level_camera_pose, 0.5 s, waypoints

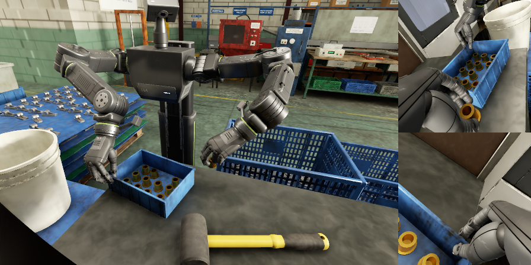R -227 372 414, 17 98 -6, -35 0 -94, 0, tips 12 31 105, 17 44 106, 3 44 104, -11 40 102, -23 41 92. L 46 334 458, -19 95 24, 89 6 45, 21, tips 12 -21 104, 20 -55 105, 6 -56 105, -9 -34 48, -18 -34 44. Camera 424, 1 48 88, 100 -3 0
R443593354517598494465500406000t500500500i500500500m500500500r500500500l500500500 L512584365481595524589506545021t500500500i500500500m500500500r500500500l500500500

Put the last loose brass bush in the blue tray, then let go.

R443593354516599494465500406000t500513495i500493497r501496498 L479583366490597523597504524007t501490498i500504498m500506498r500500501
